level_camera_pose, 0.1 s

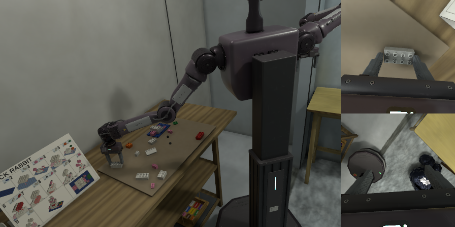R 764 564 1458, 0 100 0, 99 0 15, 110. L -443 820 1086, 0 100 0, -99 0 13, 63. Base. Camera 864, -7 46 89, 99 15 0
R691641615500600500599500515110 L389705522500600500401500513063 B500500500

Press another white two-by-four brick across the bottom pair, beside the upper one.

R691641614500600500599500515110
